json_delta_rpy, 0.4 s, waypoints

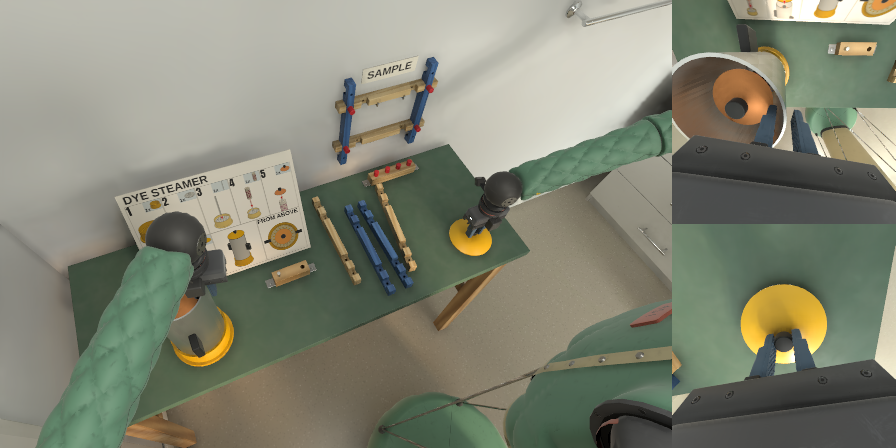R 487 -341 42, 0 0 -100, -23 -97 0, 23. L 659 384 272, 0 0 -100, -43 -90 0, 22. Base. Camera 279 400 1051, 39 -36 -85, -60 -80 6

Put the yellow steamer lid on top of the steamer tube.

{"right": {"position": {"x": 1.0, "y": 3.7, "z": 10.3}, "rotation": {"roll": 0.0, "pitch": -0.1, "yaw": 0.0}, "grip": 0.00}, "left": {"position": {"x": 0.1, "y": 0.3, "z": 9.1}, "grip": 0.22}}
